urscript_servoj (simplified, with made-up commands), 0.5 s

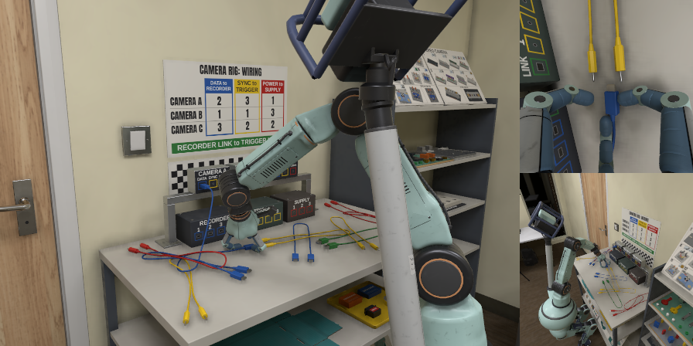R joints -32 13 106 -52 57 -66, 480 124 859, 37 -44 -82, -51 64 -57, 36, tips 0 -27 132, 22 12 132, -23 13 133. Torso joints 91. Base. Camera -403 773 1296, 77 -61 -20, -62 -79 0
servoj([-0.5549, 0.2344, 1.8433, -0.9053, 0.9898, -1.1480])
rq_move(190)
set_thumb([0.000, -0.027, 0.132])
set_index([0.022, 0.012, 0.132])
set_middle([-0.023, 0.013, 0.133])
set_torso([0.091])
set_base([0.000, 0.000, 0.0000])

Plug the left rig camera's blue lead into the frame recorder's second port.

servoj([-0.5659, 0.2106, 1.8815, -0.8982, 0.9826, -1.1335])
rq_move(186)
set_thumb([0.000, -0.026, 0.132])
set_index([0.024, 0.015, 0.133])
set_middle([-0.023, 0.015, 0.133])
